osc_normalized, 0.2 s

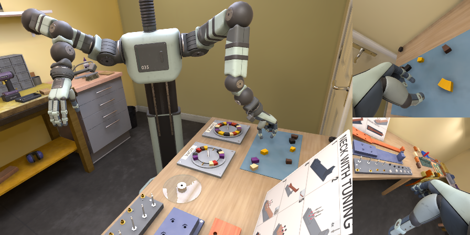R 518 -233 272, 0 0 -100, 100 0 0, 81, tips 13 -10 103, 18 89 104, 3 90 105, -11 90 102. L 386 447 51, 0 0 -100, 1 -100 0, 16, tips 13 -19 104, 13 -60 105, 5 -36 63, -9 -34 55. Base. Camera 1124 117 526, -90 -3 -43, 1 100 -9

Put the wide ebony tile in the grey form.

[0.000, 0.003, 0.001, 0.000, 0.000, 0.000, -1.00, 0.000, 0.000, 0.000, 0.000, 0.000, 0.000, 0.000, 0.000, 0.000, 0.000, 0.000, 0.000, -0.041, 0.265, -0.016, -0.003, 0.005, -0.132, 0.60, 0.000, 0.000, 0.000, 0.000, 0.000, 0.000, 0.000, 0.000, 0.000, 0.000, 0.000, 0.000, 0.000, 0.000, 0.000]
